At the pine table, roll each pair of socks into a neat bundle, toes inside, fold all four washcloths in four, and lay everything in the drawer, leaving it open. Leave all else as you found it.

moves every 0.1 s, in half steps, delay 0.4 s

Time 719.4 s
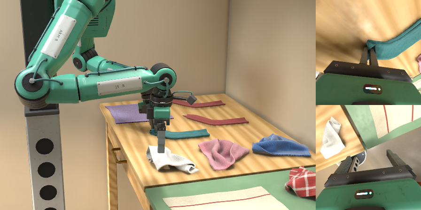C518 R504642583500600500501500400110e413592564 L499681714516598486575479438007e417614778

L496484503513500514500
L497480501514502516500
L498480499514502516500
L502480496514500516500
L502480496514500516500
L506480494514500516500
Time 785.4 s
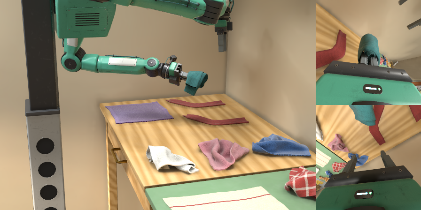C518 R571598741506599486527512595075e543545659 L546632744592520467496421439006e403614773

L499492493468496510500
L498494495479496505500
hold
hold
hold
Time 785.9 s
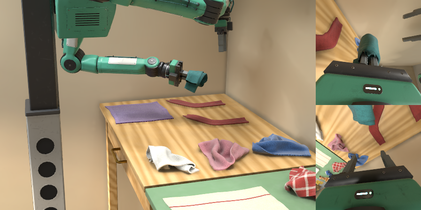C518 R571598741506599486527512595075e543545659 L546630742592518465505406468006e403615771

hold
hold
L500500500513502498500
L499504502526504493500
L498506504530504491500
L500506504530502491500
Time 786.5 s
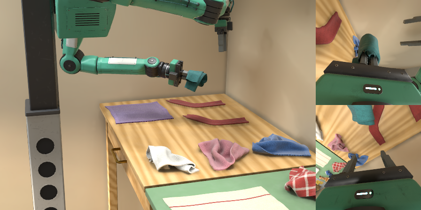C518 R571598741506599486527512595075e543545659 L546630742592516465507404473006e402615770

L499504502531502494500
L499504502532502492500
L499504502532504492500
L500504504532504492500
L499504506531502494500
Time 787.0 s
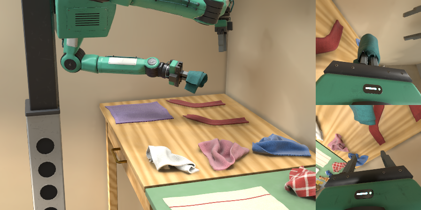C518 R571598741506599486527512595075e543545659 L546632744592519466500413452006e403614773

L500504504529502493500
L497500501518502496500
L498498499
hold
hold
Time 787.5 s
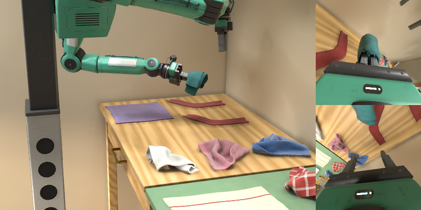C518 R571598741506599486527512595075e543545659 L547633745593522470493430429006e403614774

R484516501507502508507
R470534502514504516513
R465542502516504517500
R465540502516504517507
R467542503515502519500e492534485
